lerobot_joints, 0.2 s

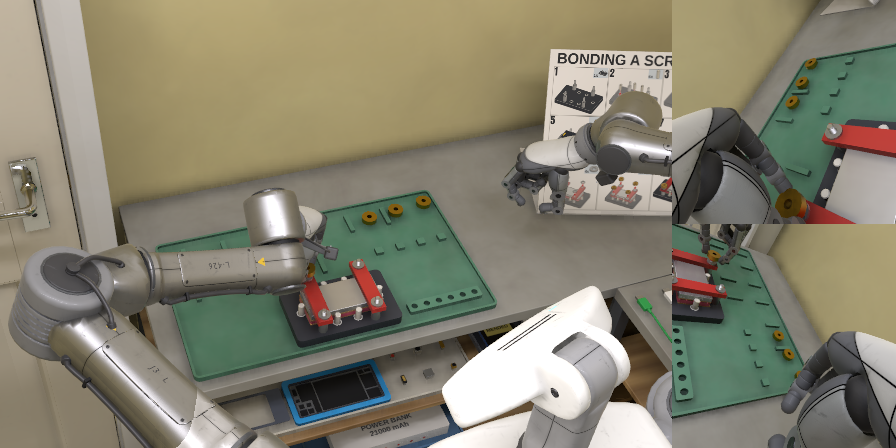R joints 97 89 -94 117 107 -42 -2, 611 -325 998, 0 0 -100, 71 71 0, 11, tips 17 32 122, 18 70 124, 7 47 80, -11 44 71. L joints 93 55 -96 117 58 -43 62, 647 50 930, 2 -1 -100, -79 61 -2, 12, tips 15 -30 134, 17 -68 135, 7 -49 68, -11 -47 61. Torso joints 628. Base. Camera -352 408 2049, 67 -27 -69, -33 -94 5
{"right_j1.pos": 97.1, "right_j2.pos": 89.3, "right_j3.pos": -94.4, "right_j4.pos": 116.6, "right_j5.pos": 106.6, "right_j6.pos": -42.1, "right_j7.pos": -2.3, "right_grip.pos": 10, "right_thumb_x.pos": 16.5, "right_thumb_y.pos": 31.6, "right_thumb_z.pos": 122.5, "right_index_x.pos": 17.7, "right_index_y.pos": 70.2, "right_index_z.pos": 124.2, "right_middle_x.pos": 7.1, "right_middle_y.pos": 47.1, "right_middle_z.pos": 80.2, "right_ring_x.pos": -10.6, "right_ring_y.pos": 43.5, "right_ring_z.pos": 71.3, "left_j1.pos": 93.5, "left_j2.pos": 55.2, "left_j3.pos": -96.0, "left_j4.pos": 116.8, "left_j5.pos": 58.2, "left_j6.pos": -43.4, "left_j7.pos": 61.5, "left_grip.pos": 11, "left_thumb_x.pos": 15.3, "left_thumb_y.pos": -30.4, "left_thumb_z.pos": 134.1, "left_index_x.pos": 16.8, "left_index_y.pos": -68.3, "left_index_z.pos": 135.2, "left_middle_x.pos": 7.1, "left_middle_y.pos": -48.8, "left_middle_z.pos": 68.3, "left_ring_x.pos": -10.7, "left_ring_y.pos": -46.7, "left_ring_z.pos": 60.8, "t1.pos": 628.5, "forward.pos": 0.0, "left.pos": 0.0, "turn_left.pos": 0.0}

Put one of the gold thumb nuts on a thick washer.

{"right_j1.pos": 97.1, "right_j2.pos": 89.3, "right_j3.pos": -94.4, "right_j4.pos": 116.6, "right_j5.pos": 106.6, "right_j6.pos": -42.1, "right_j7.pos": -2.2, "right_grip.pos": 10, "right_thumb_x.pos": 16.3, "right_thumb_y.pos": 31.6, "right_thumb_z.pos": 122.5, "right_index_x.pos": 17.4, "right_index_y.pos": 70.0, "right_index_z.pos": 124.0, "right_middle_x.pos": 7.1, "right_middle_y.pos": 47.2, "right_middle_z.pos": 80.4, "right_ring_x.pos": -10.6, "right_ring_y.pos": 43.4, "right_ring_z.pos": 70.6, "left_j1.pos": 93.5, "left_j2.pos": 55.3, "left_j3.pos": -95.9, "left_j4.pos": 116.7, "left_j5.pos": 58.2, "left_j6.pos": -43.2, "left_j7.pos": 61.4, "left_grip.pos": 13, "left_thumb_x.pos": 15.2, "left_thumb_y.pos": -29.2, "left_thumb_z.pos": 134.0, "left_index_x.pos": 16.5, "left_index_y.pos": -69.8, "left_index_z.pos": 135.3, "left_middle_x.pos": 7.0, "left_middle_y.pos": -48.7, "left_middle_z.pos": 68.6, "left_ring_x.pos": -10.6, "left_ring_y.pos": -46.6, "left_ring_z.pos": 60.8, "t1.pos": 628.6, "forward.pos": 0.2, "left.pos": -0.2, "turn_left.pos": 0.0}
